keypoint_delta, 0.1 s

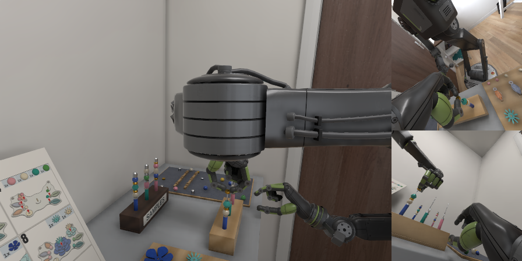R 200 345 647, -94 26 20, -21 -95 23, 15, tips 15 26 125, 15 68 125, 7 43 74, -10 40 66, -22 39 60. L 86 262 525, 0 100 -1, -99 0 13, 1, tips 17 -34 107, 19 -56 109, 6 -45 64, -10 -42 58, -22 -41 52. Base. Camera 404, 1 21 98, 100 -3 0

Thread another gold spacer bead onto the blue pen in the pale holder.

R500500500499496501501504499t500500500i500501501r500500500l500500500 L500503501504501498495501500t500497497i501505497m500500500r500500500l501501501 B500500500
